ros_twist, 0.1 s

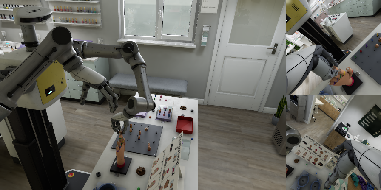R 515 -260 572, 0 0 -100, 100 0 0, 104, tips 9 -10 133, 25 112 135, 7 113 135, -11 113 131. L 492 1 231, 2 -4 -100, 98 -18 2, 9, tips 16 -35 134, 26 -59 136, 7 -62 135, -11 -45 64. Base. Camera 811 -812 951, -20 85 -49, 97 24 1

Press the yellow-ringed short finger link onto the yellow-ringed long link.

right_twist: {linear: {x: 0.000, y: 0.000, z: 0.000}, angular: {x: 0.00, y: 0.00, z: 0.00}}
right_gripper: {position: 0.104}
right_thumb: {thumb_x: 0.000, thumb_y: 0.000, thumb_z: 0.000}
right_index: {index_x: 0.000, index_y: 0.000, index_z: 0.000}
right_middle: {middle_x: 0.000, middle_y: 0.000, middle_z: 0.000}
right_ring: {ring_x: 0.000, ring_y: 0.000, ring_z: 0.000}
left_twist: {linear: {x: 0.000, y: 0.000, z: 0.000}, angular: {x: 0.00, y: 0.00, z: 0.00}}
left_gripper: {position: 0.000}
left_thumb: {thumb_x: 0.000, thumb_y: 0.000, thumb_z: 0.000}
left_index: {index_x: 0.000, index_y: 0.000, index_z: 0.000}
left_middle: {middle_x: 0.000, middle_y: 0.000, middle_z: 0.000}
left_ring: {ring_x: 0.000, ring_y: 0.000, ring_z: 0.000}
cmd_vel: {linear: {x: 0.000, y: 0.000}, angular: {z: 0.00}}
